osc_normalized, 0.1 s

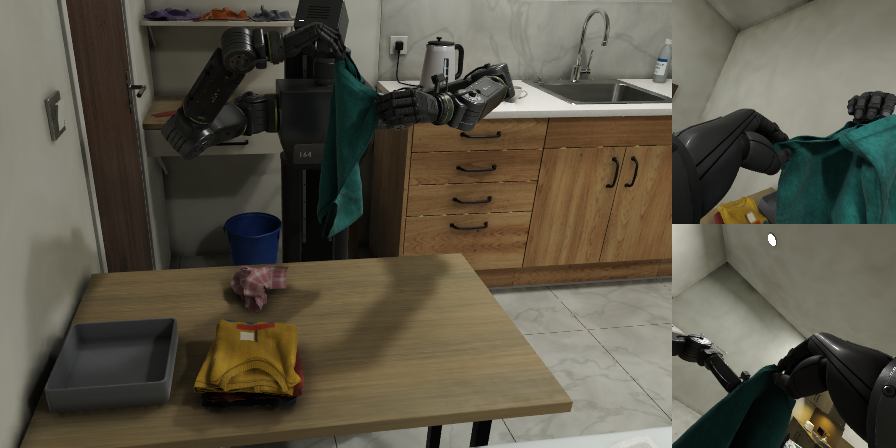R 491 -40 1293, 2 85 -53, 1 53 85, 0, tips 17 38 102, 19 49 106, 4 44 105, -10 40 103, -23 42 92. L 570 34 1206, -20 -96 -20, -83 28 -48, 0, tips 13 -42 100, 18 -51 105, 4 -48 104, -10 -45 102, -23 -46 92. Base. Camera 1717 -257 1489, -89 16 -42, 17 99 2

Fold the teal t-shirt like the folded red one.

[0.001, -0.008, 0.000, 0.000, 0.000, 0.000, 1.00, 0.000, 0.000, 0.000, 0.000, 0.000, 0.000, 0.000, 0.000, 0.000, 0.000, 0.000, 0.000, 0.000, 0.000, 0.000, -0.001, 0.031, 0.038, 0.010, -0.102, -0.015, 0.99, 0.000, 0.000, 0.000, 0.000, 0.000, 0.000, 0.000, 0.000, 0.000, 0.000, 0.000, 0.000, 0.000, 0.000, 0.000, 0.000, 0.000, 0.000]
